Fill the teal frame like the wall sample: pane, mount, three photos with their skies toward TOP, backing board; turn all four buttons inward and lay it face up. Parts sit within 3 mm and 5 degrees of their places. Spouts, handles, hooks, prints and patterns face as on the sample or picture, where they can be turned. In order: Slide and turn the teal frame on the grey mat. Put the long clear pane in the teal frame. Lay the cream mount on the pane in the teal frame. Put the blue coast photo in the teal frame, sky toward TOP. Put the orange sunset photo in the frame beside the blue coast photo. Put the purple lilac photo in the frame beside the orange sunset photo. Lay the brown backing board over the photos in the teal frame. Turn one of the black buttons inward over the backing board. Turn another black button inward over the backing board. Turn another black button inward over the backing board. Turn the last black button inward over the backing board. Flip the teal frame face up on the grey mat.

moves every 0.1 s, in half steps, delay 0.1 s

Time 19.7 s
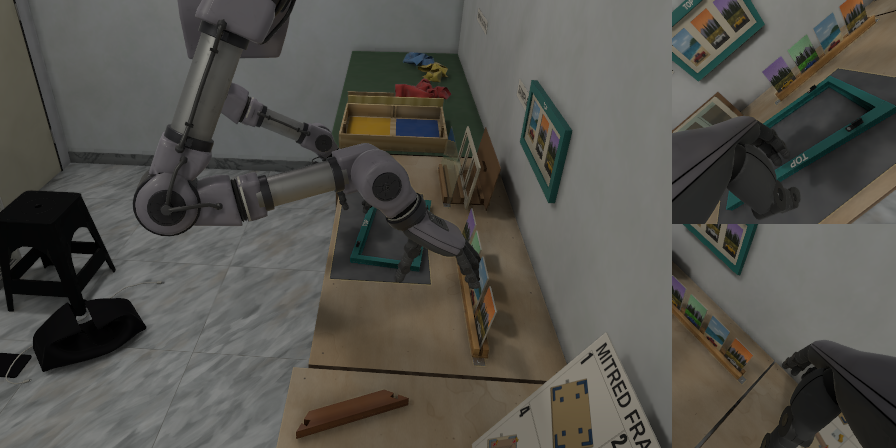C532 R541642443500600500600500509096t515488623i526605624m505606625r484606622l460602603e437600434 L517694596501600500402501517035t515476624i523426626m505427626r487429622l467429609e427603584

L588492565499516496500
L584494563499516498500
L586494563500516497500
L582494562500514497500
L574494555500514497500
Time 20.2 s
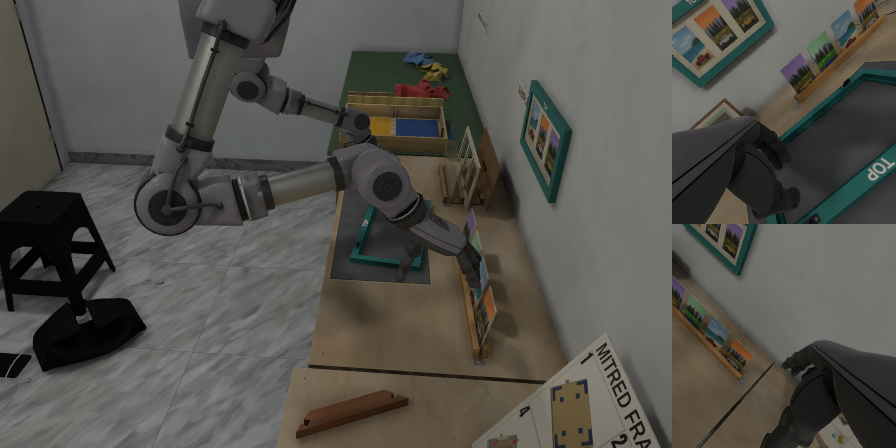C532 R541642444500600500600500509096t515488623i526605624m505606625r484606622l460602603e437600434 L540692613503600499405504531032t515476624i523429625m505429626r487429622l467429609e449605599

L560494547499512498500
L538496531499508498500
L517500514
hold
hold
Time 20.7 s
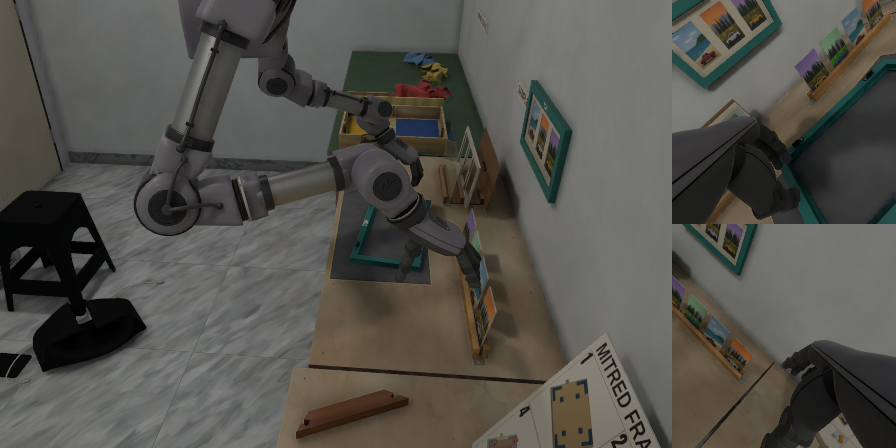C532 R541642444500600500600500509096t515488623i526605624m505606625r484606622l460602603e437600434 L549691621505600498407505538032t515476624i523429625m505429626r487429622l467429609e461604604

hold
L502500499 B500499500
B496493504
B490482510
B482469516
B477459521
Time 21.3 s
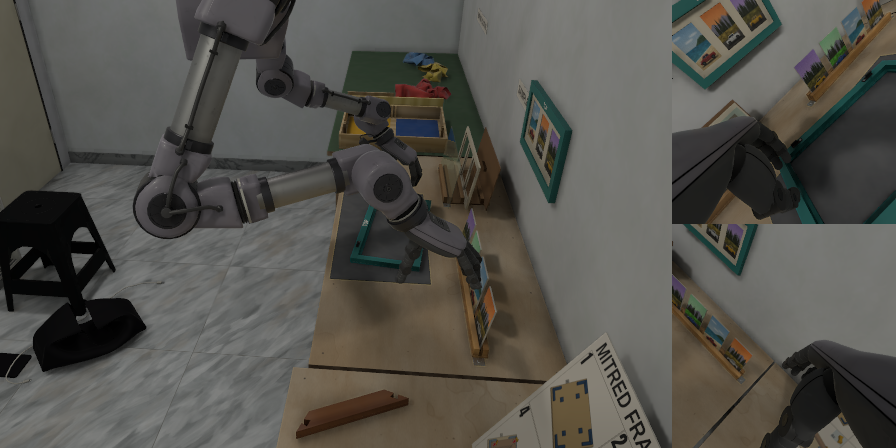C532 R541642440500600500599500511096t515488623i526605624m505606625r484606622l460602603e436600427 L545691618505600498407505536032t515476624i523429625m505429626r487429622l467429609e456604597

B473451525
B471447527
B471447528
B473452525
B478460521
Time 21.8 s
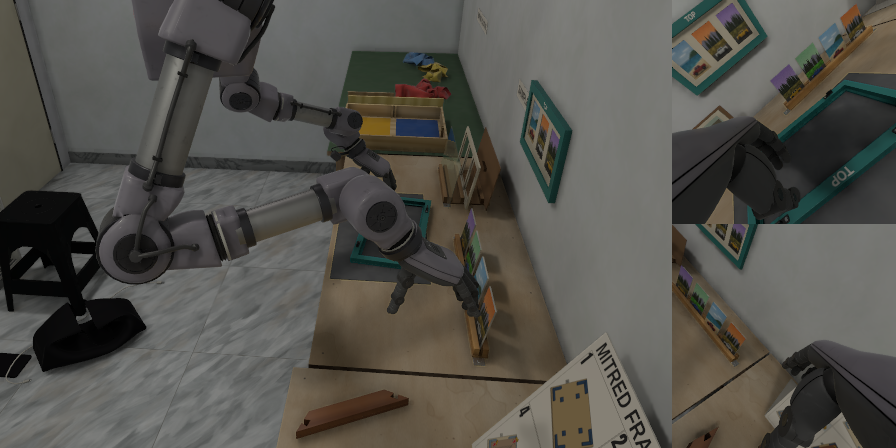C532 R535642420500600500598500521096t515488623i526605624m505606625r484606622l460602603e433600396 L523692596505600498404505527032t515476624i523429625m505429626r487429622l467429609e436604568

B484470516
B490483510
hold
hold
hold
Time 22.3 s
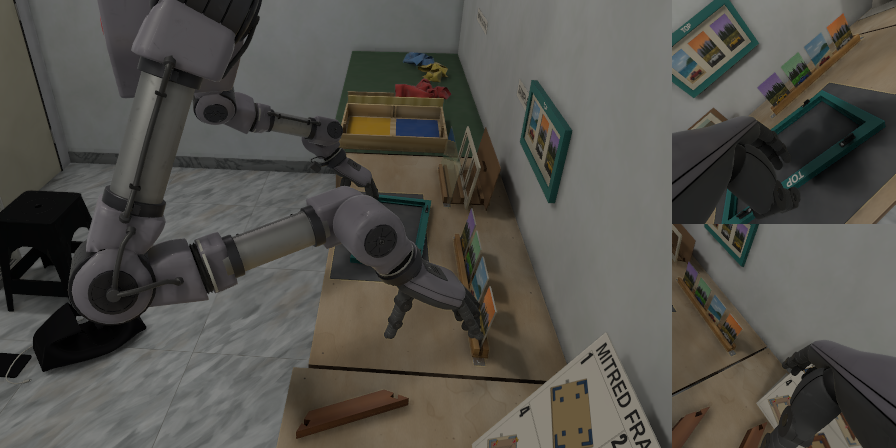C532 R534642412500600500597500525096t515488623i526605624m505606625r484606622l460602603e432600387 L514691588505600499403505523032t515476624i523429625m505429626r487429622l467429609e430604558

hold
hold
hold
L508512498
L516526495
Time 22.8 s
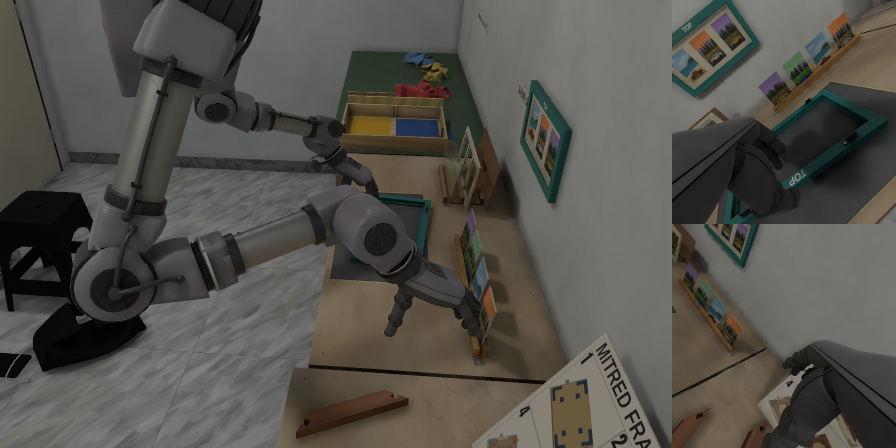C532 R534642412500600500597500525096t515488623i526605624m505606625r484606622l460602603e432600387 L515691588505600499403505523032t515476624i523429625m505429626r487429622l467429609e432604558

L524536493
L523540496
L516538495
L508532498500498500500m500502500r500502500l500502500
L502528499t500497500i500504500m500505500r501506500l501505500
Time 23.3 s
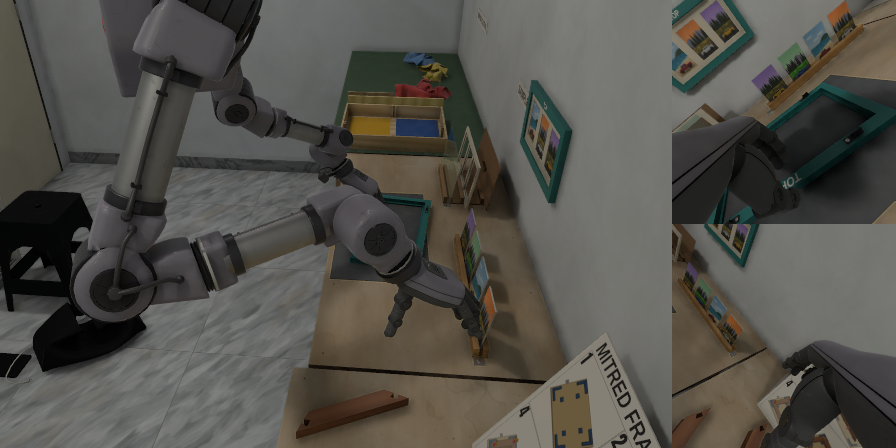C532 R534642412500600500597500525096t515488623i526605624m505606625r484606622l460602603e432600387 L520701587505600499403505523032t515476624i523429625m505429626r487429622l467429609e444605557

L500524500t500496500m500505500
L500514500i500504500m500506500r501506500l501505500
Lt500496500i500504500m500506500r501506500l501505500
Lt500496500i500504500m500506499r501506500l501505500
Lt500496500i500504500m500506499r501506500l501505500
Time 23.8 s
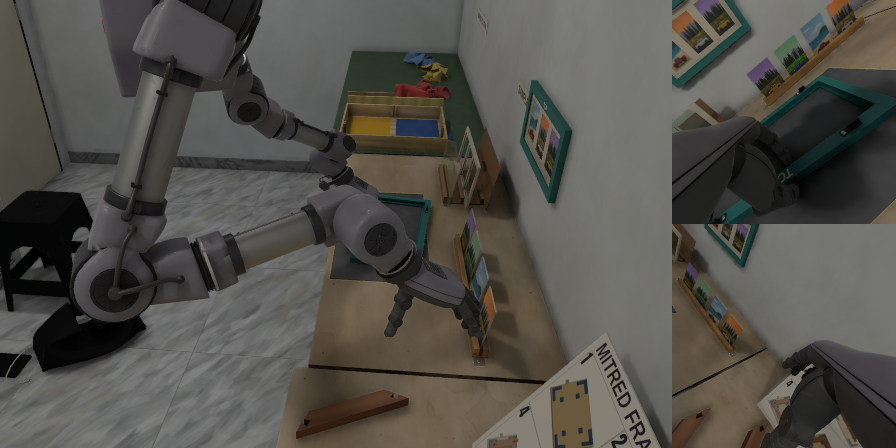C532 R534642412500600500597500525096t515488623i526605624m505606625r484606622l460602603e432600387 L520705587505600499403505522021t515472624i522435625m505437626r488438622l469437609e448604557

Lt500496500i500504500m500501499r500501499l501505500
Lt500501500i500504500l501505500
Li500504501l501506500
Li500504500l501506500
Lt500498500i500501500l500501500
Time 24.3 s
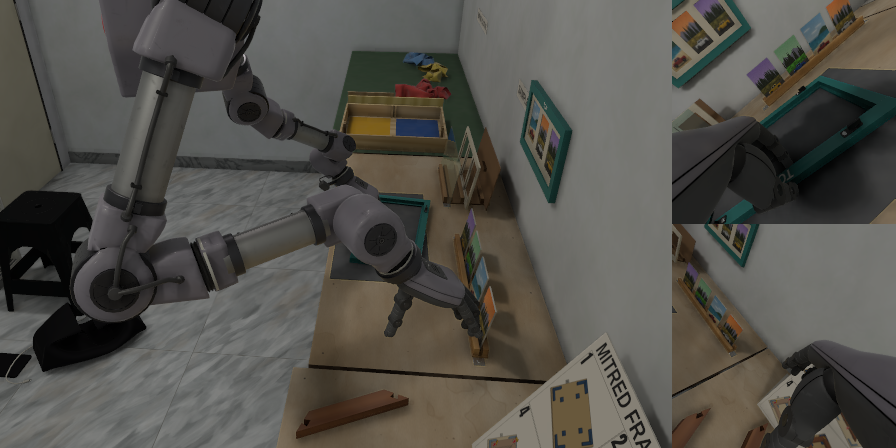C532 R534642412500600500597500525096t515488623i526605624m505606625r484606622l460602603e432600387 L520705587505600499403505522017t515471624i522440626m505438625r488440621l470445610e448604557

Lt501487497i500504498m500503499r500501500l499497500
Lt503477493i499509496m500505498r500502499
Lt503472489i499514494m500507497r500503499
Lm500508497
Lt503473489i499516494m500509497l500501500
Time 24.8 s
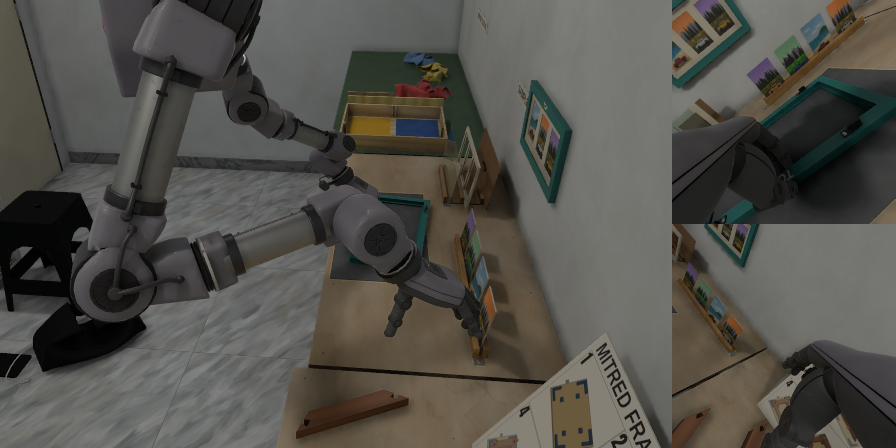C532 R534642412500600500597500525096t515488623i526605624m505606625r484606622l460602603e432600387 L520705587505600499403506522013t514468624i522441625m505438625r488440621l470443610e448604557

hold
Lm500510496
hold
L500500496
L497496488501496502500
L494494474500490500500
L487498459500486500500
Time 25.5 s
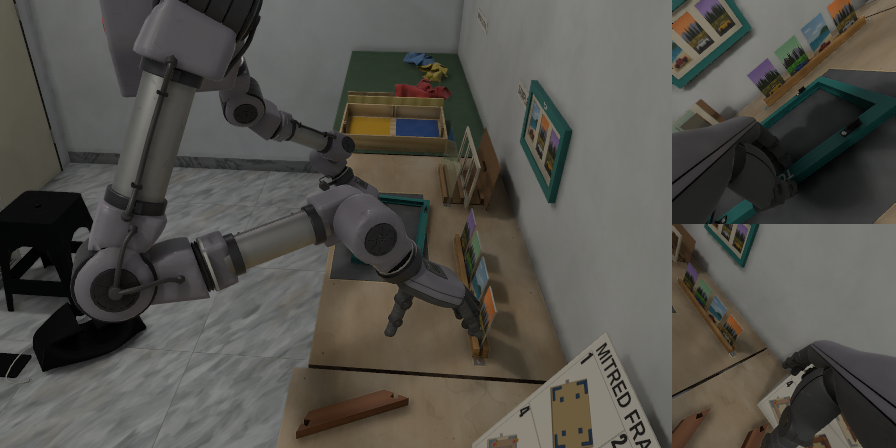C532 R534642412500600500597500525096t515488623i526605624m505606625r484606622l460602603e432600387 L519704584505600499402506519013t514467624i522441626m505438625r488440621l470444610e444606554

L486500450500484500500
L487500447500484500500
L486500445500482500500
L487500447500482500500t504474490m500506498r500504499
L487500447500482500500
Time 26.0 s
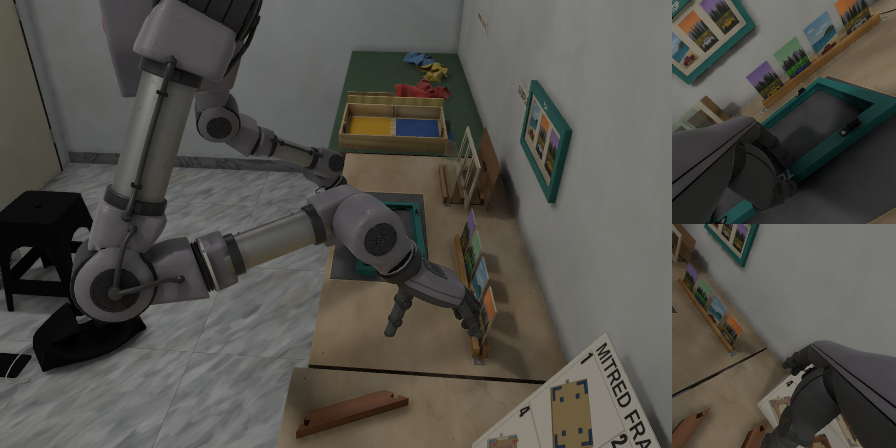C532 R534642412500600500597500525096t515488623i526605624m505606625r484606622l460602603e432600387 L515704571506600500400506503012t514467624i522440626m505440625r488440621l470444610e432610541

L489500446500482500500
L486500445500482500500
L486500445500482500500
L485502448501482502500
L488500449500484500500
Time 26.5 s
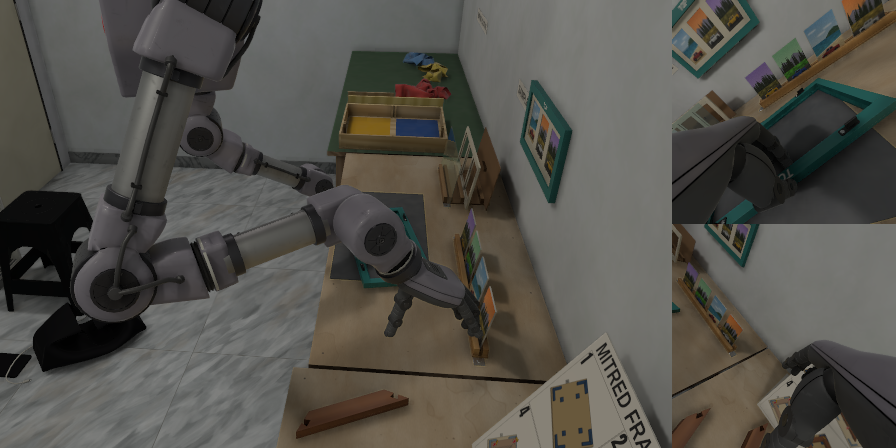C532 R534642412500600500597500525096t515488623i526605624m505606625r484606622l460602603e432600387 L512704557505600501401505486012t515467624i522440626m505440625r488440621l470444610e426611525

L490502457500486500500
L493506469500490500500
L496506481500494500500
hold
hold
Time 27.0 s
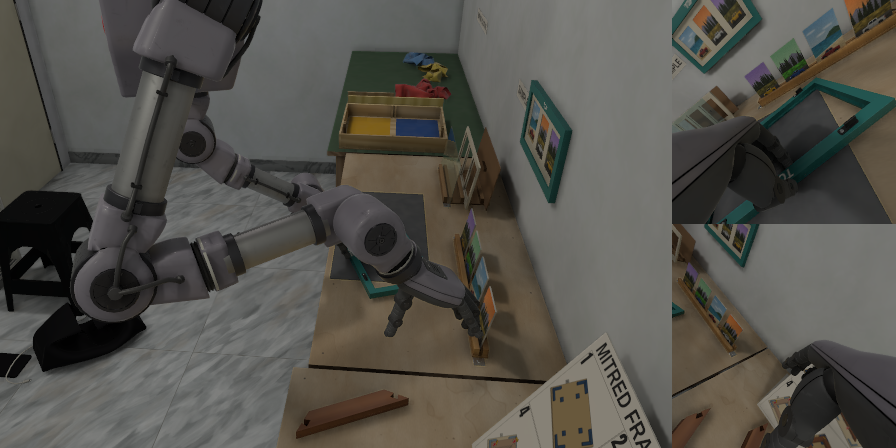C532 R534642412500600500597500525096t515488623i526605624m505606625r484606622l460602603e432600387 L510705550506600501403506477012t515467624i522440626m505440625r488441621l470444610e425610518

hold
L500500500
Lt502480493i499513495m500504498
Lt501493498i500505498m500501499r500501500
Lt500501500i500499500m500499500r500499500
Ll500499500
Li500499500m500499500r500499500l500498500
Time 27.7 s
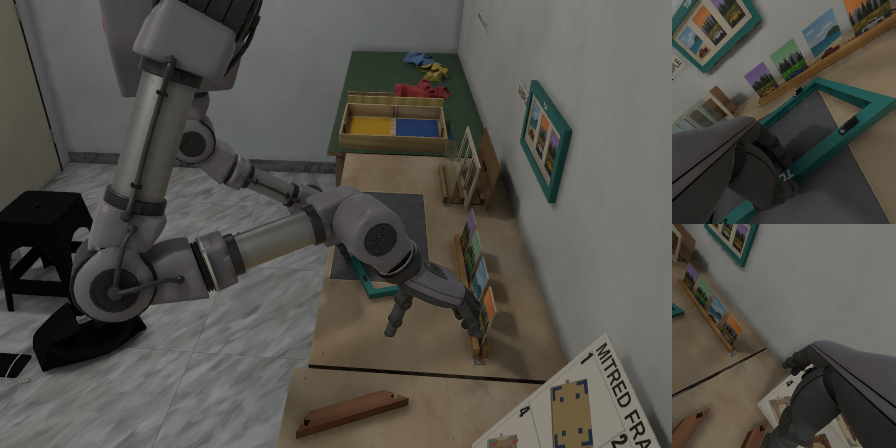C532 R534642412500600500597500525096t515488623i526605624m505606625r484606622l460602603e432600387 L510705550506600501403506478016t515469624i522438626m505439625r488439622l470443610e425610518

Lt500500499i500499500m500499500r500499500
Lt500502500i500497500m500497500r500497500l499496500
Lt500506500i501493500m500494500r499493500l499494500
Lt500507500i501492499m500493500r499492500l498490500
Lt500505500i500495499l498490500
Li500498500
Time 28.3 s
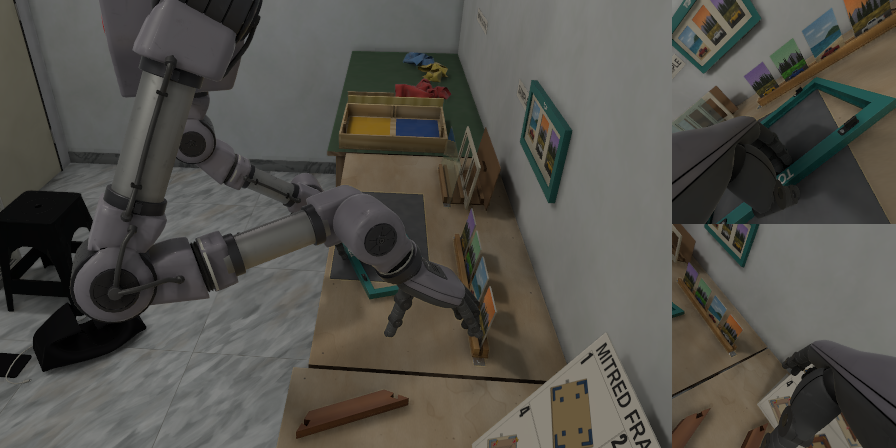C532 R534642412500600500597500525096t515488623i526605624m505606625r484606622l460602603e432600387 L510705550506600501403506478030t515476624i522431625m505431625r487431622l468433610e425610518

hold
hold
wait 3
L500480500t500497501i500504500m500503501r500503500l501503500
L501454502t500497500i500502500m500500501r500504500l501504500
L500428504t501488497i499507498m500503499
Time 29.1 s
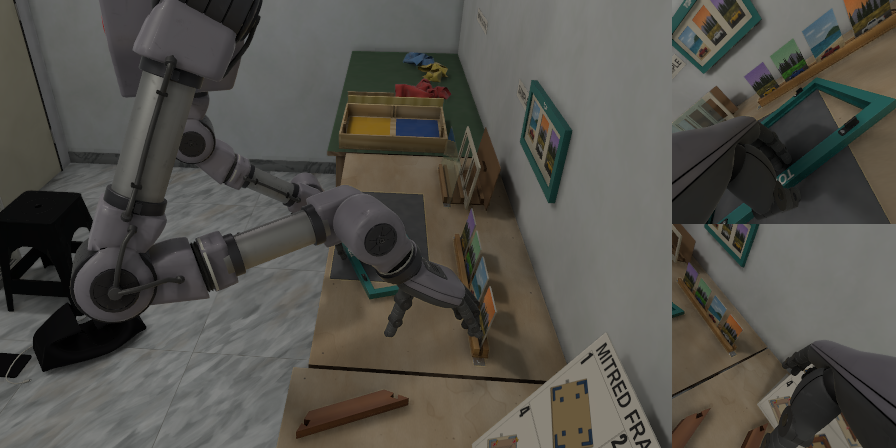C532 R534642412500600500597500525096t515488623i526605624m505606625r484606622l460602603e432600387 L510702550506600501403506478028t515475625i522432626m505432626r487432622l467431610e422610517

L501410513499500503500t500498500i500502500m500502500
L499406533498500504500t500494499i500504499m500503499
L498410555498500504500t501489497i500506499m500504499
L495420573499500505500t500501500i500500501m500501500
L492430584497502507500t500506502i500497501m500499501
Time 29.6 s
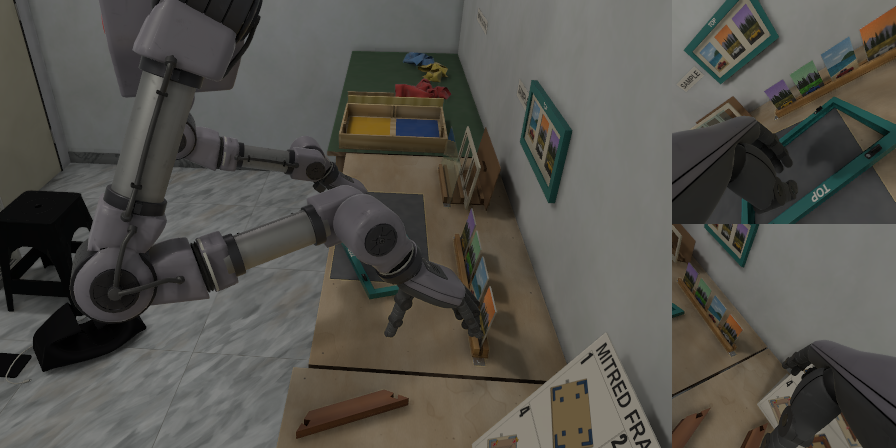C532 R534642412500600500597500525096t515488623i526605624m505606625r484606622l460602603e432600387 L510679559503600500403503478010t516463622i522439624m505436624r488434622l468434610e413608525

L491438590497502507500
L487440592499500505500i500498500
L485446595499500505500
L481456597497502507500
L477464602497502507500
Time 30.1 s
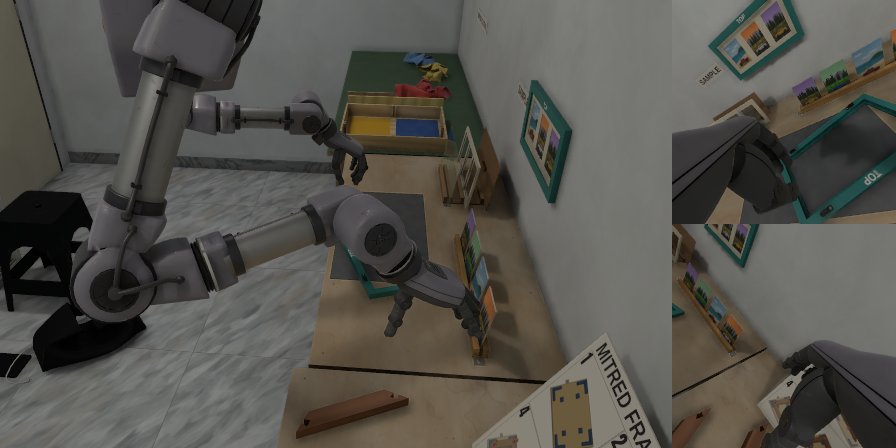C532 R534642412500600500597500525096t515488623i526605624m505606625r484606622l460602603e432600387 L506663583498600498402497479022t515471625i522435625m505435626r488434622l468434610e407600557

L473472603499500505500
L467482601499500505500
L465490605499500505500
L465496605499500505500
L461500602499500505500
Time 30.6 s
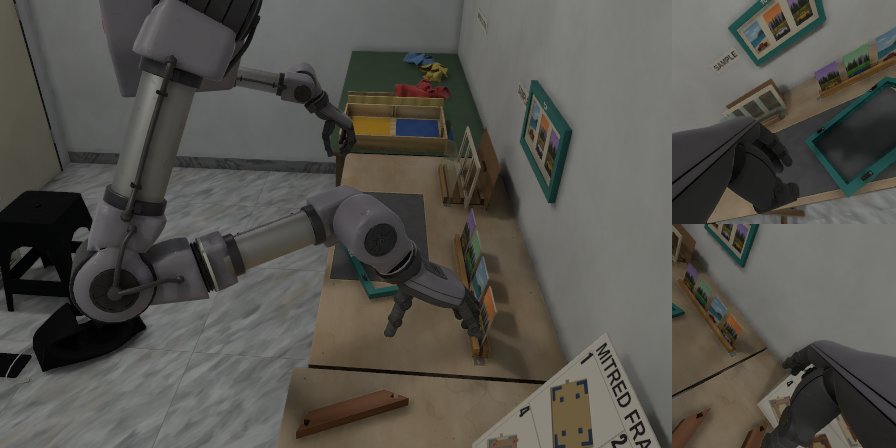C532 R534642412500600500597500525096t515488623i526605624m505606625r484606622l460602603e432600387 L498658610492600496402492480022t515471625i522435625m505435626r488434622l468434610e405580583

L459502604499502505500
L459502604
L464502596500500504500
L465502593499500505500
L475500571
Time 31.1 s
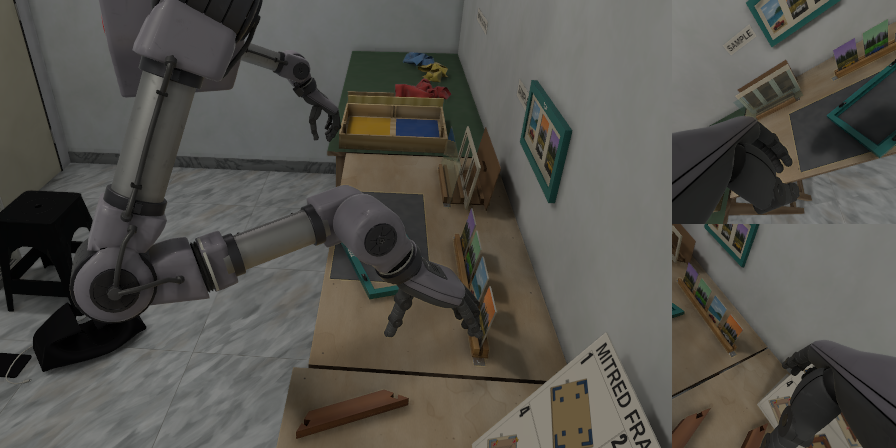C532 R534642412500600500597500525096t515488623i526605624m505606625r484606622l460602603e432600387 L488658637488599495403487481022t515471625i522435625m505435626r488434622l468434610e412571593

L481500551499500503500
L488502523
L497502507
hold
hold
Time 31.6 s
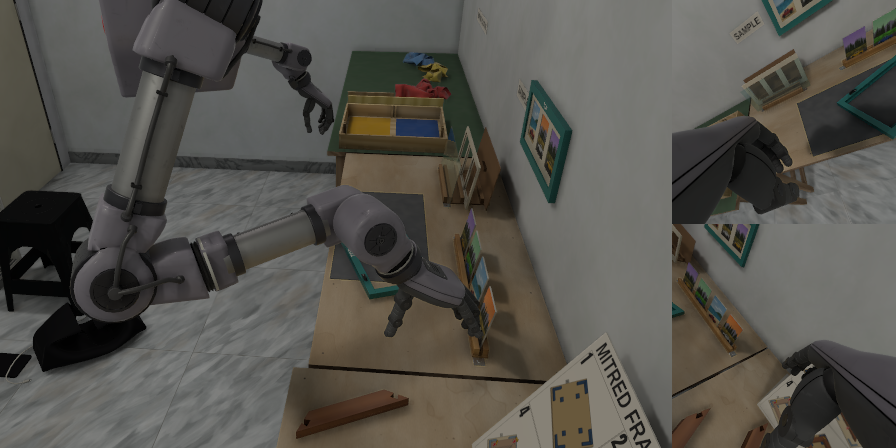C532 R534642412500600500597500525096t515488623i526605624m505606625r484606622l460602603e432600387 L484658646486599494403485481022t515471625i522435625m505435626r488434622l468434610e415571595

hold
B501501499
B504506492
B509515478
B516525462
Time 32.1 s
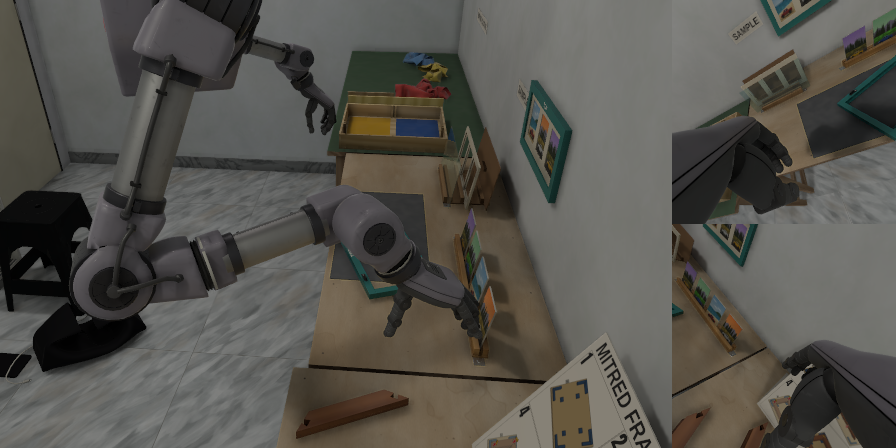C532 R533642412500600500598500522096t515488623i526605624m505606625r484606622l460602603e431600390 L490659647486599495402485484022t515471625i522435625m505435626r488434622l468434610e420571598

B523534449
B528541438
B531545432
L500500500 B533547427
B532546430
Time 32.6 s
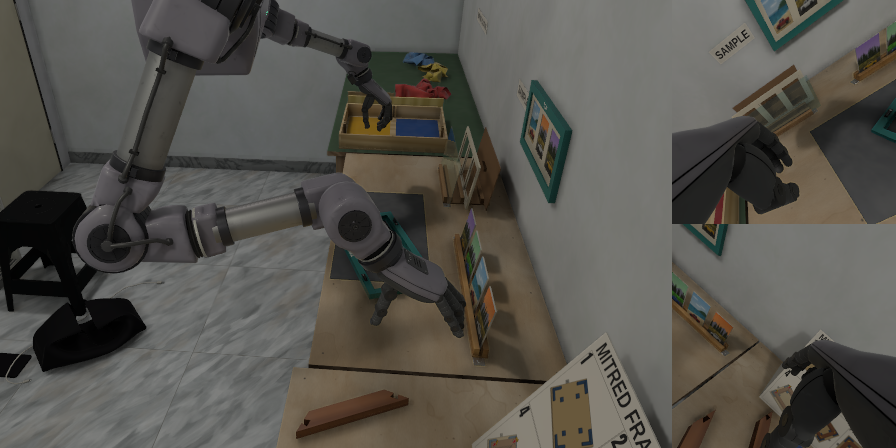C532 R529642417500600500600500499096t515488623i526605624m505606625r484606622l460602603e424600418 L540658656485599498401485506022t515471625i522435625m505435626r488434622l468434610e461571623

B529542436
B525537443
B520529455
B514520469
B507511484
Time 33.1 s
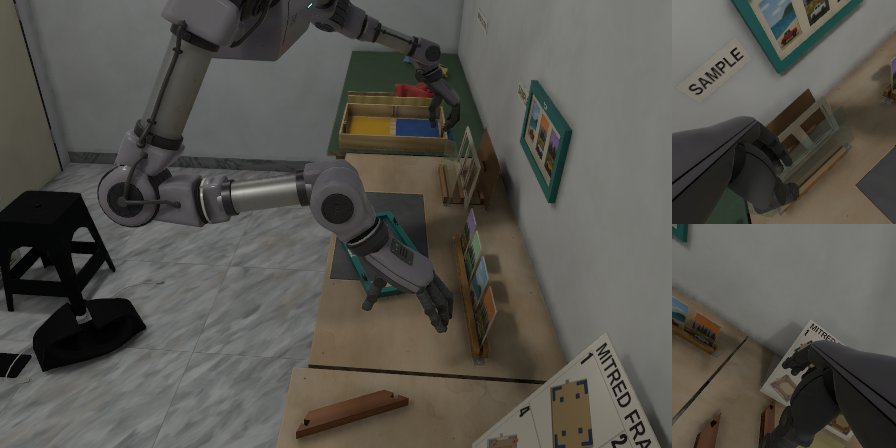C532 R526642421500600500598500480096t515488623i526605624m505606625r484606622l460602603e423600443 L583658654485599501404485525022t515471625i522435625m505435626r488434622l468434610e499571637

hold
hold
hold
hold
hold
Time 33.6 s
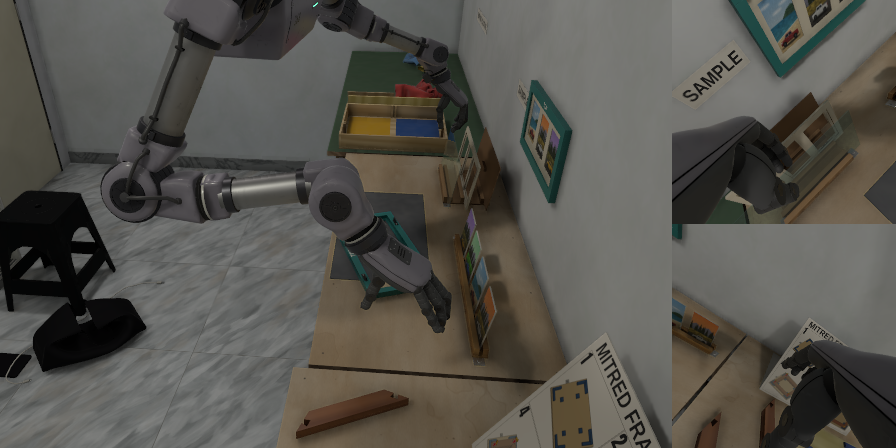C532 R526642421500600500598500479096t515488623i526605624m505606625r484606622l460602603e423600443 L584658653485599501404485526022t515471625i522435625m505435626r488434622l468434610e500571637

hold
L517508499
L533520500
L543534497
L538542496501500498500
L524546496
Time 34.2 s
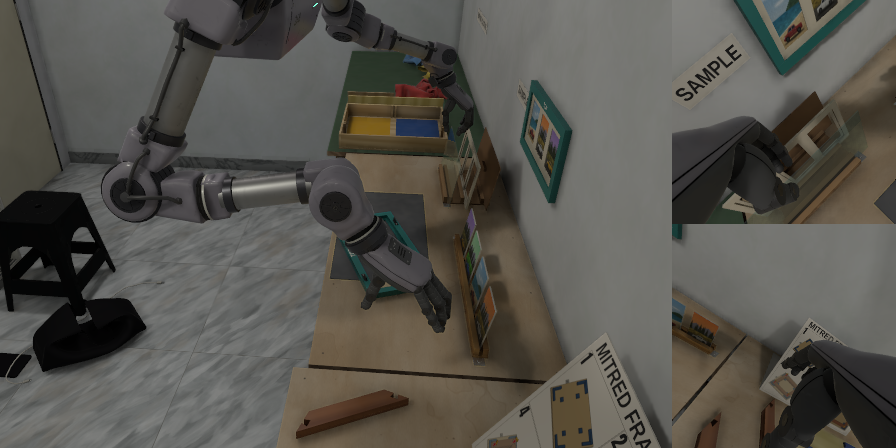C532 R526642421500600500598500479096t515488623i526605624m505606625r484606622l460602603e423600444 L591663653485599501404485526022t515471625i522435625m505435626r488434622l468434610e510580628

L508544498t500497500i500502500m500502500r500502500l501503500
L497540501t500494500i500505500m500506500r500505500l501506500
L497532501t500494500l501506500
L497520501t500494500i499505500m500506500r500505500l501506500
Lt500495500i499505500m500506500r500505500l501506500
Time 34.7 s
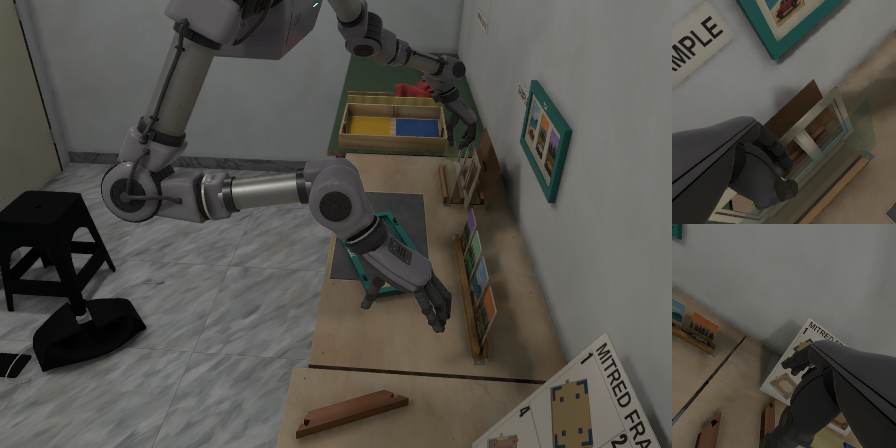C532 R526642421500600500598500479096t515488623i526605624m505606625r484606622l460602603e423600444 L592674653486599501404486526011t515466625i522439625m505440626r488439622l469440610e518584621

Lt500495500i499505500m500506500r500505500l501506500
Lt500495500i499506500m500506500r500505500l501506500
Lt500494500i499506500m500505500r500505500
Lt500494498i500502499m500501499r501506500l501504499
Lt501486495i500506497m500502498r500505500
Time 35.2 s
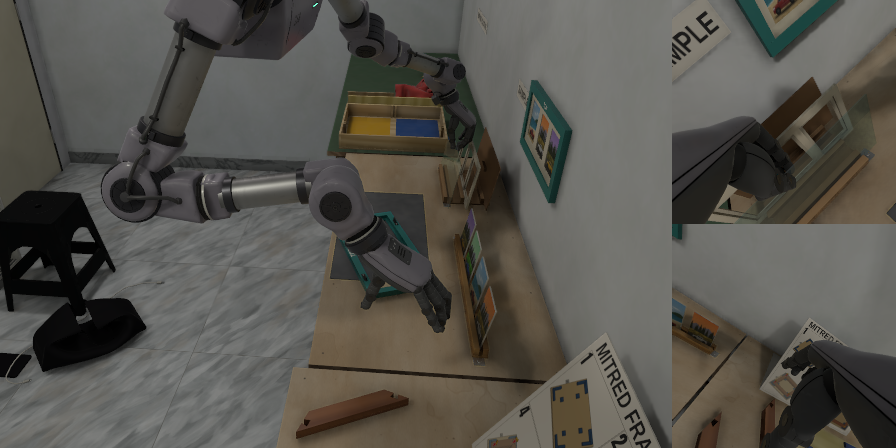C532 R526642421500600500598500479096t515488623i526605624m505606625r484606622l460602603e423600443 L592674653486599501404486526000t515461626i521446626m505448626r489447622l471448610e518584621

Lt502478490i499510495m500504497
L502496501t503478490i499512495m500506497
L504480500t503478490i499513494m500507496r500504498
L506458502m500507497l500501500
L496436502t502479491
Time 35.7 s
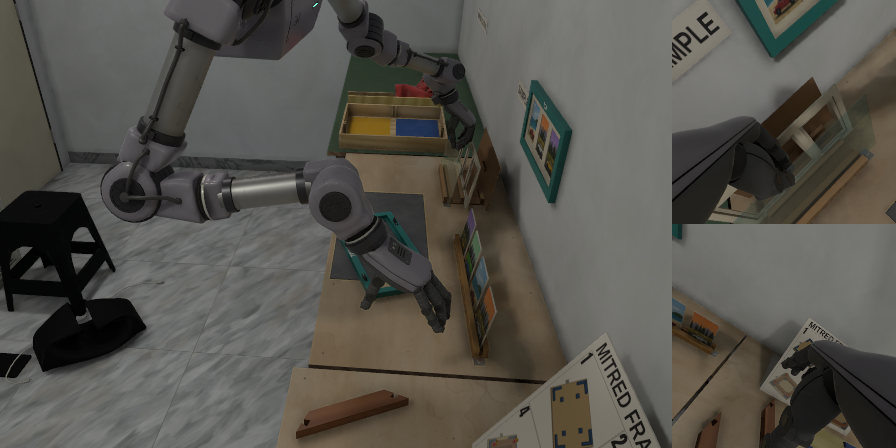C532 R526642421500600500598500479096t515488623i526605624m505606625r484606622l460602603e423600443 L593672652486599501404486526000t515458624i521445625m505448625r489450622l471450609e515583623

L480428494499498502500
L451446469498494506500
L432470444499488509500
L420488429496486509500
L420492425496486509500
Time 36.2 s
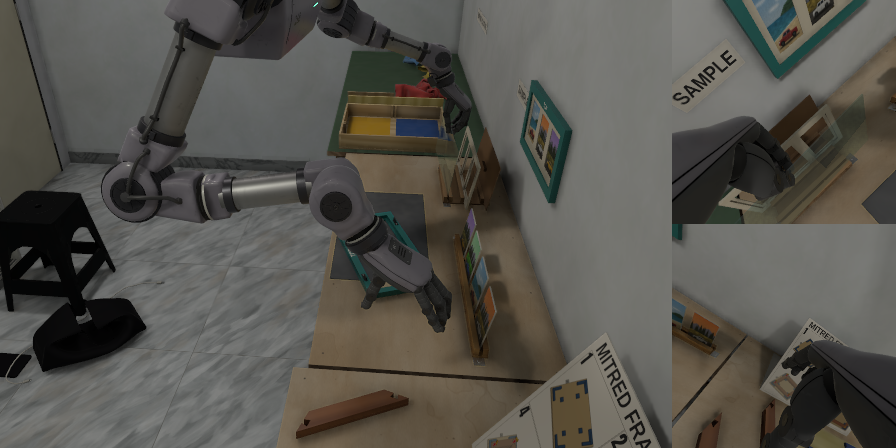C532 R526642421500600500598500479096t515488623i526605624m505606625r484606622l460602603e423600443 L582659645481598501404482520000t515458624i521445625m505448625r489451621l471451609e493570639

L424494422496486509500
L426496419497486508500
L429498418497488508500
L433498419497488508500
L434498414499488509500
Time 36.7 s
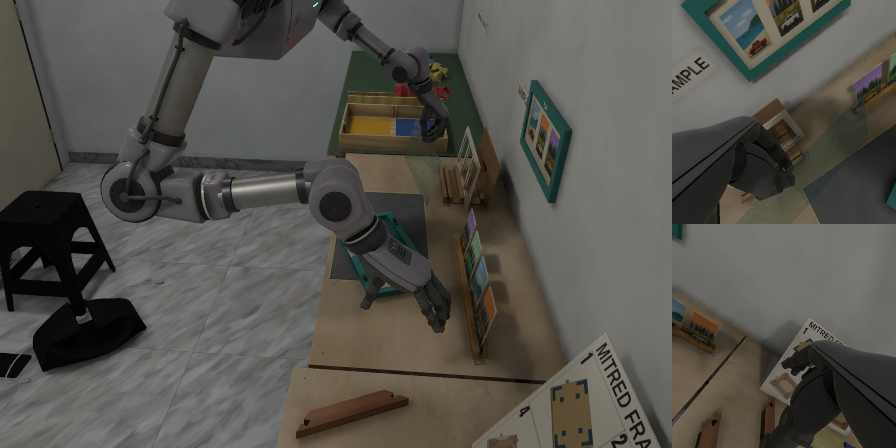C532 R526642421500600500598500479096t515488623i526605624m505606625r484606622l460602603e423600443 L561658624474597497404475509000t515458624i521445625m505448625r489451621l471451609e480563643

L438500412499488509500
L441500412497490508500
L442502410497490508500
L442502410497490508500
L443502408498492506500
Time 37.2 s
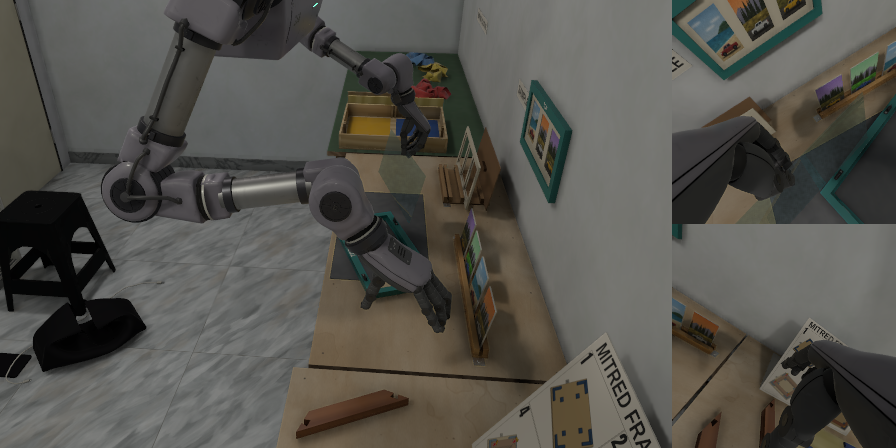C532 R526642421500600500598500479096t515488623i526605624m505606625r484606622l460602603e423600444 L544658600469595493405468499000t515458624i521445625m505448625r489451621l471451609e461579627

L447502413498492506500
L449502417500492507500
L460500436498494506500
L473500457500496504500
L487500480
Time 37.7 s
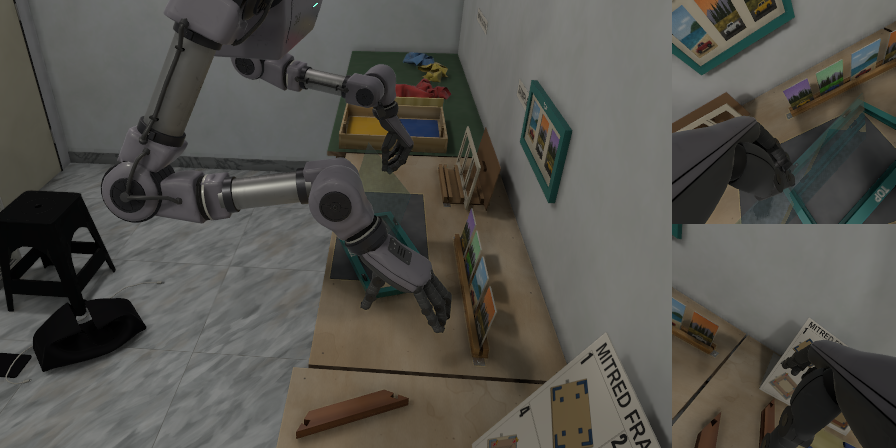C532 R526641421500600500598500479096t515488623i526605624m505606625r484606622l460602603e423600444 L531658579465593490407464493000t515458624i521445625m505448625r489451621l471451609e446594597

L495500492
L502498501499500502500
L501498503
hold
B500498500
